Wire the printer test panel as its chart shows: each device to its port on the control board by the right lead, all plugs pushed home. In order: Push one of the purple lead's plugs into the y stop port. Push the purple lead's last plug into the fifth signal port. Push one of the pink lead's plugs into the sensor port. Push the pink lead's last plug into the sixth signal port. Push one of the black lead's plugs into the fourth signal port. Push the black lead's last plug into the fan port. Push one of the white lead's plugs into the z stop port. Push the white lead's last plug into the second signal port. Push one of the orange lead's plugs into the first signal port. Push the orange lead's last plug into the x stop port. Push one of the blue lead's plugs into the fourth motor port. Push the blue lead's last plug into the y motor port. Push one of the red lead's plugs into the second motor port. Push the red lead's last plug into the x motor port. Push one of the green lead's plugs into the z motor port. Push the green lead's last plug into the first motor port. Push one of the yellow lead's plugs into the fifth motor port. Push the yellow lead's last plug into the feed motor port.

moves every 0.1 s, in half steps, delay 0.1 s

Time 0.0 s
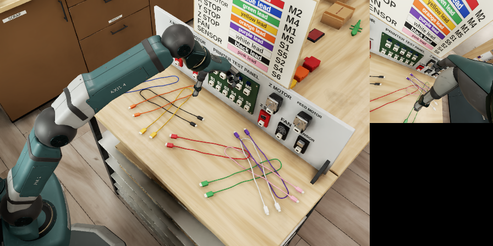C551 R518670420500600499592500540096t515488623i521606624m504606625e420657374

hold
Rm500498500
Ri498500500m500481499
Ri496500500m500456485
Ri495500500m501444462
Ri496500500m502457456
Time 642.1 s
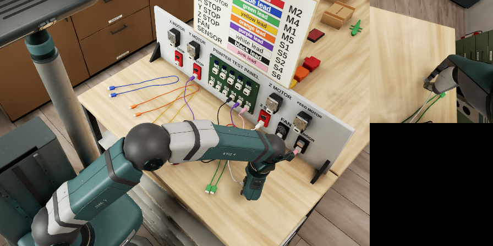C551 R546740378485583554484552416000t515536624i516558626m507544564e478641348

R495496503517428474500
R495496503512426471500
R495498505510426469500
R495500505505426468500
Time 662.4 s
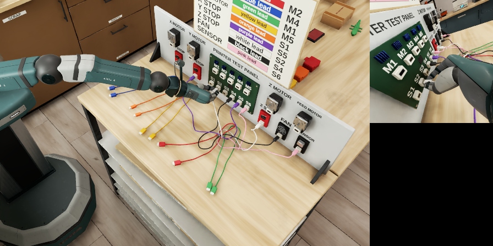C551 R525732475560546565567515427000t515537624i516557626m506545563e387685454

R506500517495496495500
R501502516500498500500
R502504518505502505500
R504506518510504510500t507528487
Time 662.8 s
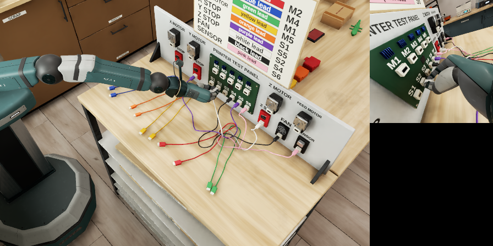C551 R525732476560547565569510428000t516537623i516557626m506545563e387685455

R503506516513506512500
R505506513
R505504513
R505502513496496499500
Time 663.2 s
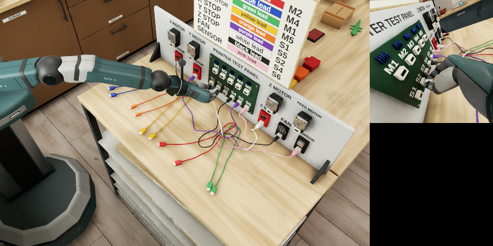C551 R525732476560546566565519427000t515537623i516557626m506545563e388686455

R503504514493496495500
hold
R503504516500498498500
hold
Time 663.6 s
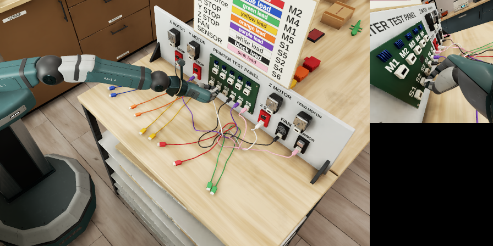C551 R525732476560546565567515427000t516537623i516558626m506545563e387686455

hold
R502504510497498497500t504514495i503483493
R499504504493496495500t499500500i500499500
R498504500493496495500t500498500i500502500
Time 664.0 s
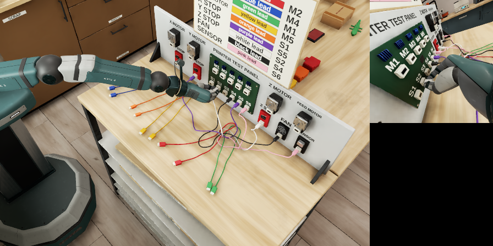C551 R525732476560546565567514428000t516537623i516558626m506545563e387685455

R498506498495498495500t500496500i500503500
Rt500495500i500503499
R499502496
R499498494t500498500
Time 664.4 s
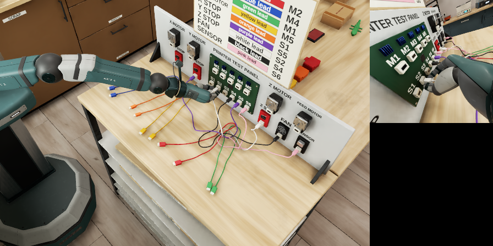C551 R525733477561547564569509428006t516533624i516562626m506545563e387684455

Ri499501500m500500502
Rt500499500m500500504
Rt500499501m500499504
R500500502m500499507
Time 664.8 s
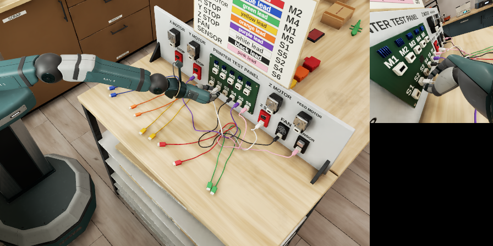C551 R525732476561547564569509428007t516532624i515564626m506545565e387683454

Ri500499500m500499506
R498500502m500501504
Rm500500502
Rm500500502
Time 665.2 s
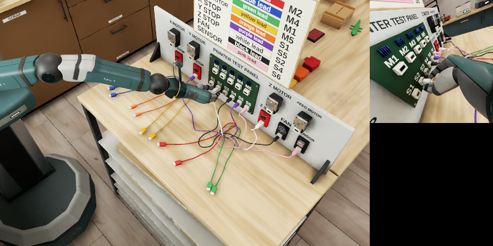C551 R525733476561547564569509428008t515531624i515563626m506544571e387684454

R500498498
R492490492m500500502
R482478483500502500500t500496500i500504500
R471470478
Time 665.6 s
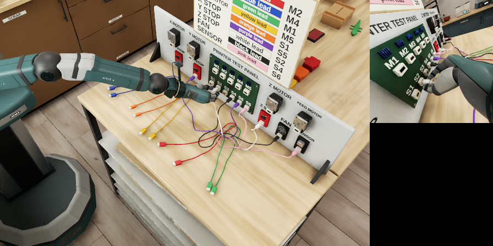C551 R524731475561547564569509428007t515531625i515563626m507544574e387682454

R462466476498502500500
R443460475492498500500
R426456479482494502500
R410460493464484502500
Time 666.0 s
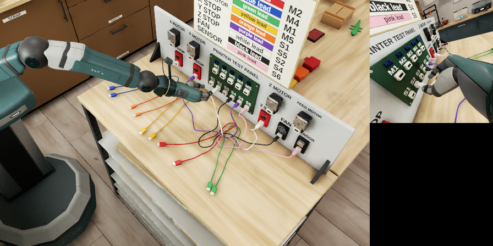C551 R514724469562549562568506427013t515527625i515567626m507544574e382665452

R404472509447472503500
R400486522439466503500
R401496524437464501500
R401508526437462501500
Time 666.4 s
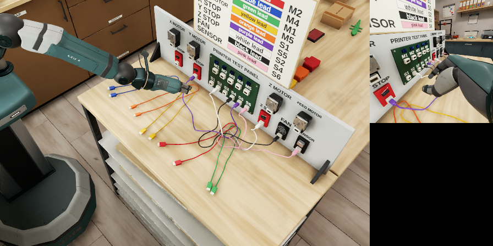C551 R493720470551570550581482444013t515527625i515567626m507544574e370645452

R404516529437460501500
R404518531437458501500
R406516529437458501500
R404512529438458499500
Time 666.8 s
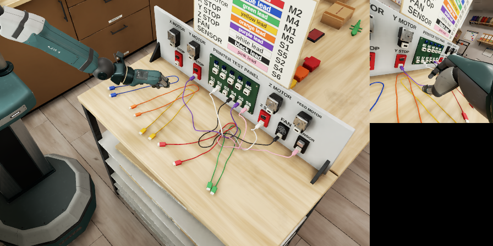C551 R475723473542586530590464476013t515527625i515567626m507544574e359634453

R404508529438456499500
R402506529438454499500
R402506529440452497500
R402508529440452495500
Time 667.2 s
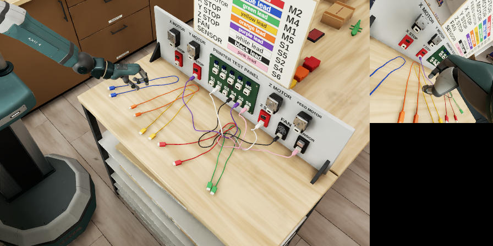C551 R452725477539592499589462527013t515527625i515567626m507544574e347626455

R402510528440450495500
R402512528441450494500
R406512527443450492500
R415512523447452491500
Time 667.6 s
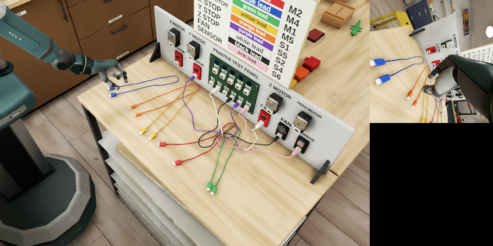C551 R435726480548585479573475564013t515527625i515567626m507544574e335620455

R429510520455458491500
R448508515468468495500
R465506510479480496500
R483504506489490498500
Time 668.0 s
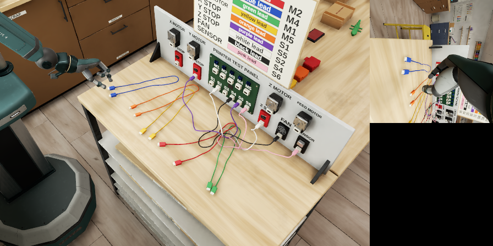C551 R419728483562572469547497588013t515527625i515567626m507544574e327617455

R495500503496496501500
hold
hold
hold
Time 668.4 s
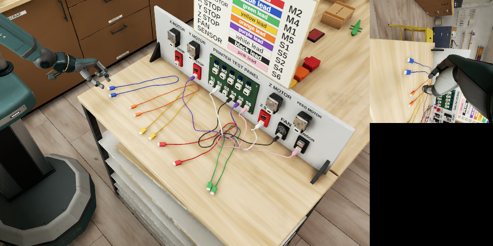C551 R418728484563571468545500590013t515527625i515567626m507544574e326617455

hold
R500502500
R500502502
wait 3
B502500500
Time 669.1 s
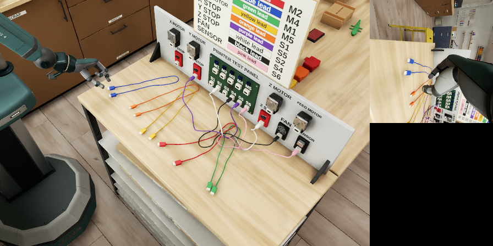C551 R418728484563571469544500590013t515527625i515567626m507544574e326617455

B508500500
B518500500
B528500500
B537500499
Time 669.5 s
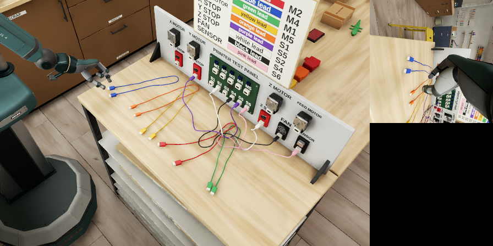C551 R420728482563571468544500590013t515527625i515567626m507544574e329617453

B544500499
B552500499
B559500499
B564500499
